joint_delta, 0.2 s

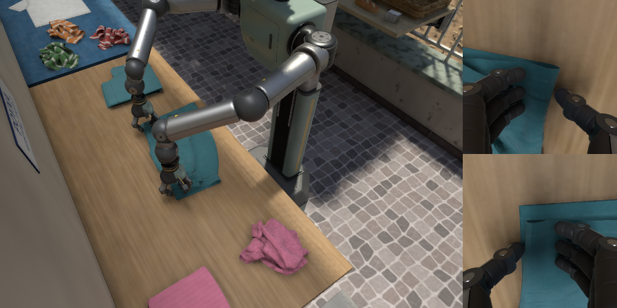R joints 97 22 -125 76 -60 14 -34, 608 -184 861, -1 0 -100, -100 1 1, 34, tips 0 -27 145, 23 25 146, 0 25 146, -23 25 146. L joints 89 18 -113 56 -70 12 -50, 657 193 862, 0 0 -100, 100 -1 0, 33, tips 0 26 145, 23 -24 146, 0 -24 146, -23 -24 146. Torso joints 759. Base. Camera 856 879 1898, -35 -53 -77, -83 56 -1

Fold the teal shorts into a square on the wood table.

R498502500505502495502491t500505500i500496500m500495500r500496500 L497504501509504493505493t500495500i500503500m500502501r500503500 B500500500
